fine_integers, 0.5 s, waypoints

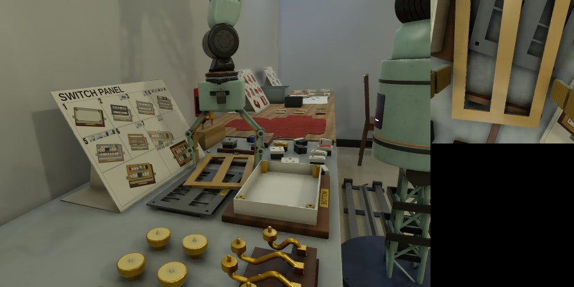R 573 409 23, -1 0 -100, 99 17 -1, 170. Base. Camera 291 1153 304, 37 -89 -26, -93 -38 -5
57327,40856,2283,-20204,-23955,93,16995,0,0,0

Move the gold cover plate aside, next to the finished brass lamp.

57302,40834,2300,-20210,-23949,76,14993,-1,1,0
